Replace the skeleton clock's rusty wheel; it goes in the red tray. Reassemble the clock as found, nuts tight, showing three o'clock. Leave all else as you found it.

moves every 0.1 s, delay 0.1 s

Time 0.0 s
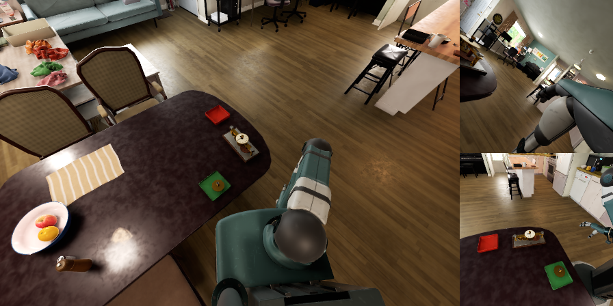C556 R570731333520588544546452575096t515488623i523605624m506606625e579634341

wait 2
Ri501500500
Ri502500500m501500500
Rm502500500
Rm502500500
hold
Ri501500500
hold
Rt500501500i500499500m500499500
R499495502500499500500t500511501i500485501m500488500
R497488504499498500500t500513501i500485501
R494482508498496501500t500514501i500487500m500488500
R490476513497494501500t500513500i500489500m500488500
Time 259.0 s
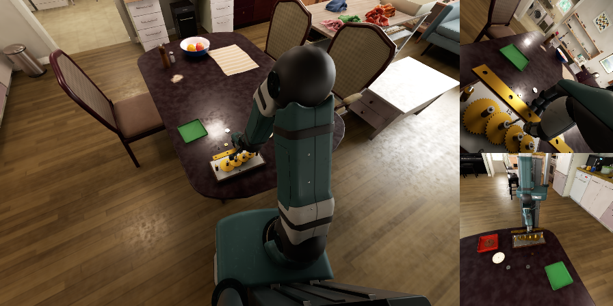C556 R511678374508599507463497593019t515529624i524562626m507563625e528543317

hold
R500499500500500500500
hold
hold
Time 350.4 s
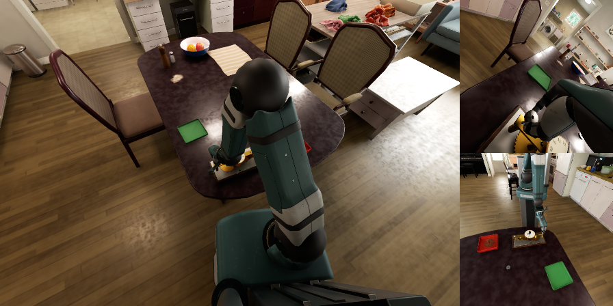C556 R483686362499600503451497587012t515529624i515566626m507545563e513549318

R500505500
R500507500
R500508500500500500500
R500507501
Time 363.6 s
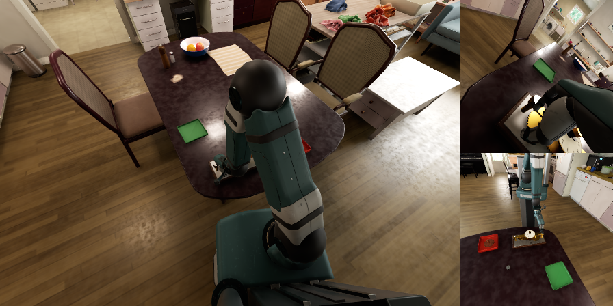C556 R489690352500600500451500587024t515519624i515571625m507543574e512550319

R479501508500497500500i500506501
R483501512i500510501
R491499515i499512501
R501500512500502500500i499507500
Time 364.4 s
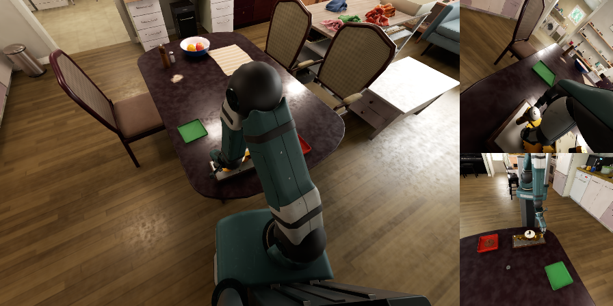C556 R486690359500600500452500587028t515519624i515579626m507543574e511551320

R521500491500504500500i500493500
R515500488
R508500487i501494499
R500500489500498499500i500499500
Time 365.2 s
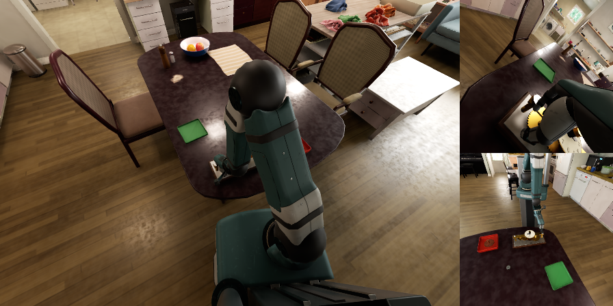C556 R489690352500600500451500587024t515519624i515571625m507543574e512550320

R480501508500497500500i500506501
R484501512i499510502
R489500514501499500500i499513502
R495500510503495498500i499510501
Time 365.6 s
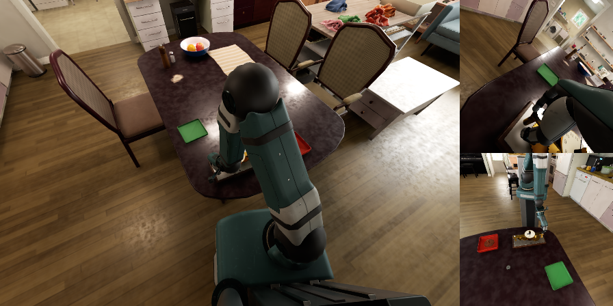C556 R482690355500600500447500585025t515519624i516573626m507543574e509551319

R499500506506490495500i499502500
R501500504508488494500i500497500
R501500503508487493500
R501500503508487493500
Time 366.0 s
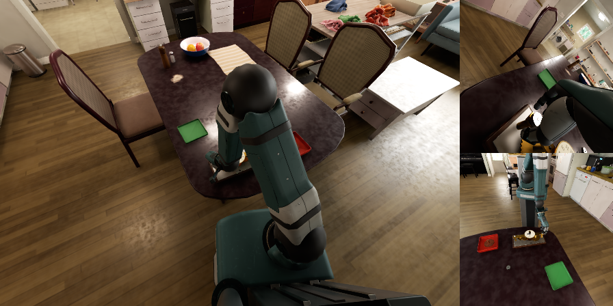C556 R482690359507599510436497576026t515519624i515576626m507543574e509552320

R501500503508488493500
R502501503508488493500
R502501502508488493500
R501501502509488493500
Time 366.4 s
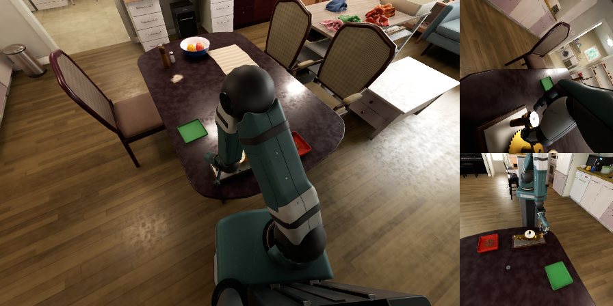C556 R483690360515596523422497563026t515519624i515575626m507543574e508553320

R501501502508489493500
R501500502505493496500
hold
hold
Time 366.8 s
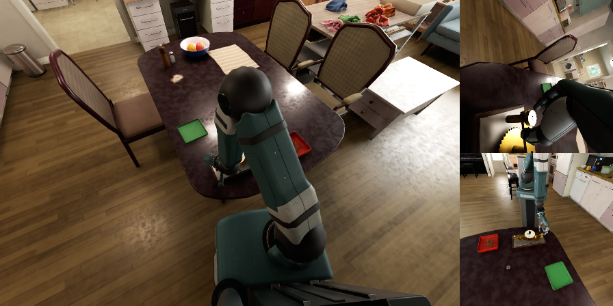C556 R483690362518592534414497552026t515519624i515575626m507543574e507554321

hold
Rt500512500i500486500
hold
R500500500t500512500i500492499
Rt500502499i501494498
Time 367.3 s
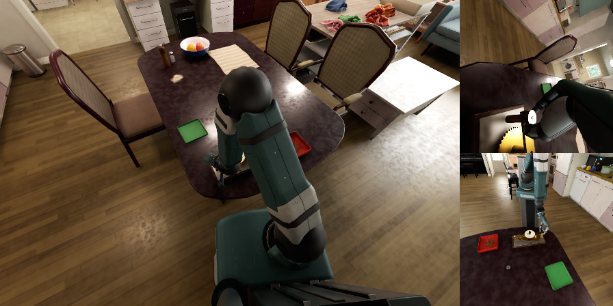C556 R483690362518592534415497552013t515527625i515566627m507543574e507554321

Rt501509497i502486496m500500498
Rt502516494i504479493m500500497
Rt502521493i504477492m500500497
Rt502523493i504476491m500500497
R500499500496505502500t503522493m500500497
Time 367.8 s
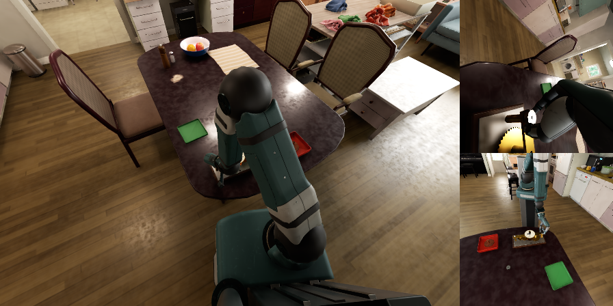C556 R483691362518592534415497552011t515528624i515564626m507544571e507554321

R501499501490513507500m500500497
R501498502487520510500m500500497
R502498502486522512500
R503499502488523513500m500500497
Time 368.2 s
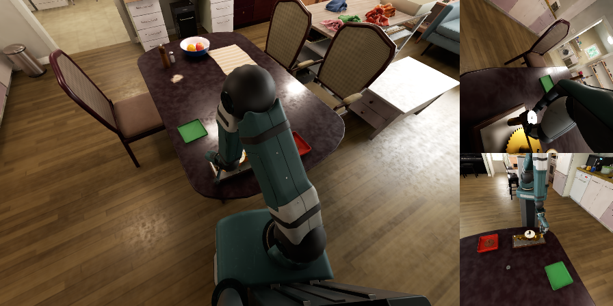C556 R483691362513598518427497569011t513527624i515563625m507544568e508553321

R503499502489523513500
R504499502490523514500t507522493m500500497
R504500502492524515500
R505500501494523516500
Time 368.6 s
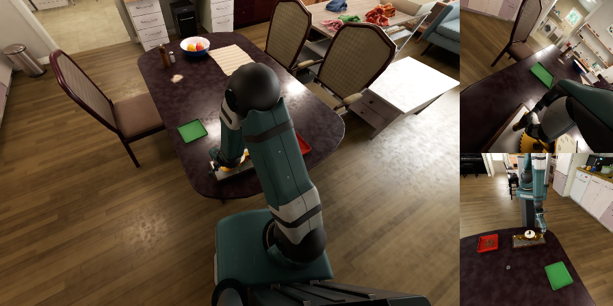C556 R483690362495600501456497590011t511528624i515562625m507544565e510553321

R505500500495522516500t509522493i504479492m500501498
R505501500495522517500
R505501500496522518500
R504501500498517515500
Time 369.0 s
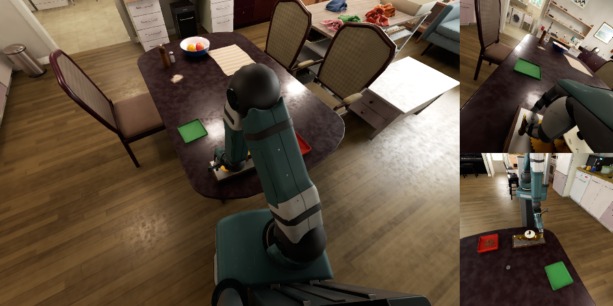C556 R484690362471596499488497599010t510529623i517563626m507545562e511554324

R503500500t511521493i501477491
R502500500500502502500
hold
Rt512521493i504478492
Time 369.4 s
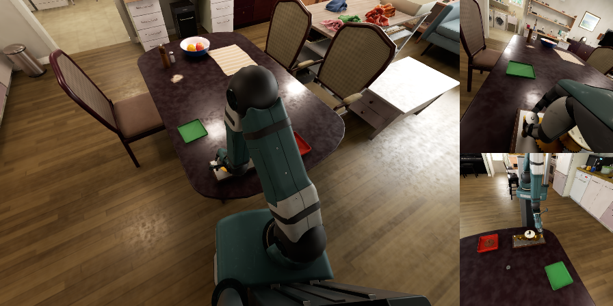C556 R484690362461592502499498600010t511529623i515563625m507545562e511556326

Rt506511498i502489497
Rt499500500i500499500
Rt499498500i499502500
Rt500496500i499504500
Rt502490500i500511499m500500502
Rt503491500i500511499m500499507
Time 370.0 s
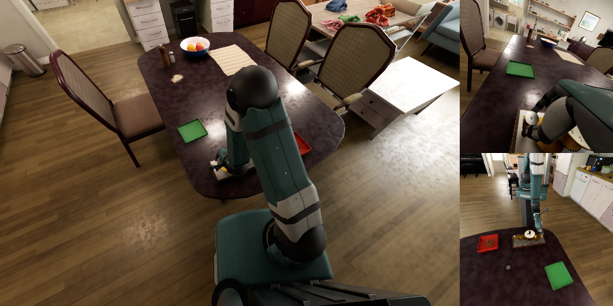C556 R484691362461592502499498600016t510525624i515567626m507545562e511556326

Rt503495501i500507500m499499509
Rt503499501i500501500m499499507
R499499501501493494500m499500505
R497499501503480483500m500500503
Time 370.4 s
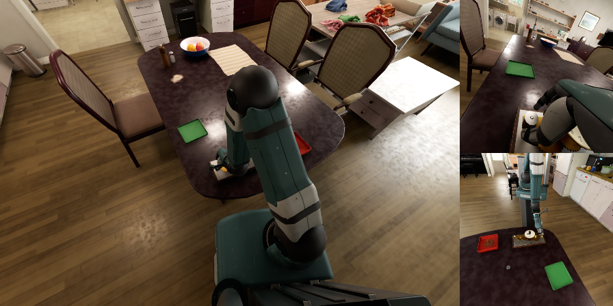C556 R484691362462593502498498600026t514518625i515575625m506543571e511556326

R495499500505471476500
R495498500508467475500
R496499499510466477500m500500501
R496500497513466479500
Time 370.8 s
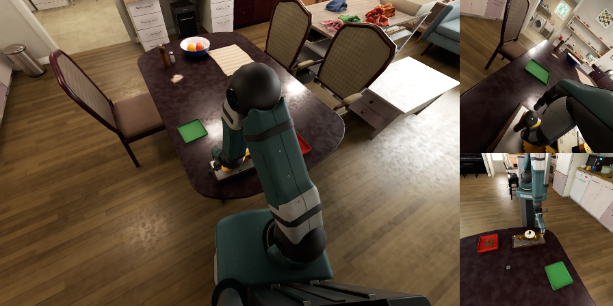C556 R484690362495600502456496590026t514519625i515575625m506543574e511553322

R496501496516466480500
R497501495519466481500
R498501495517474486500
R499500498509487494500
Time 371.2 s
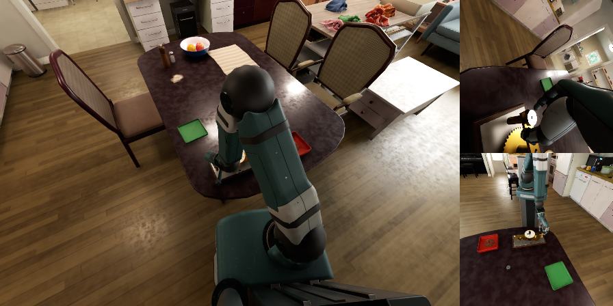C556 R483691362517594529418497557026t514519625i515575625m506543574e508553321

R500500499
R500500500500500500500
hold
Rt501513500i501488500
hold
